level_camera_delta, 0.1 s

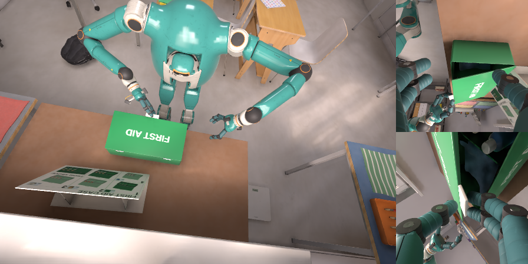R -90 867 507, 60 44 -67, 5 81 58, 11, tips 0 -14 146, 12 14 147, -12 14 147. L 235 829 430, -57 82 6, -11 0 -99, 80, tips 0 49 146, 12 -48 147, -12 -48 147. Base. Camera 1028, 17 89 43, 98 -18 0

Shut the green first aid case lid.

R500505502499500500498t500500500i500499500m500498499 L500500500500500500501t500501500i500500500m500499500 B500500500
